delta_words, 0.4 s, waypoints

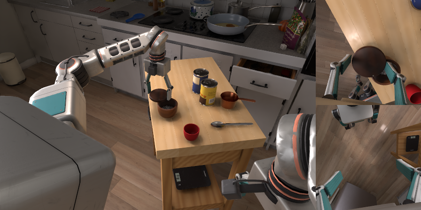R 187 483 178, 0 100 0, -23 0 97, 144. L -17 604 818, 1 100 0, 87 -1 -50, 97. Camera 1563, -2 64 77, 100 3 0

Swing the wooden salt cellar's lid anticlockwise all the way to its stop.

R right 0 L left 19 near 8 ccw 30 tipleft 1
